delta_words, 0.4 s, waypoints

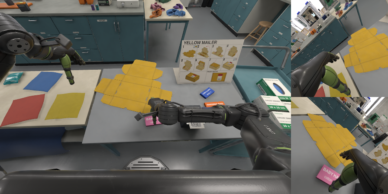R 38 535 283, -4 100 3, -18 -4 98, 96, tips 15 -12 123, 21 106 124, 4 106 125, -13 107 122, -28 104 102. L -287 310 356, 0 100 0, 0 0 -100, 96, tips 15 12 123, 21 -106 124, 4 -106 125, -13 -107 122, -28 -104 102. Base. Head 0 54. Camera 1430, 0 81 58, 100 0 0

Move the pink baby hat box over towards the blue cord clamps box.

R right 5 down 5 near 9 tipnear 2 cw 2 tipright 1t500500500r500500500 L right 0 B500500500
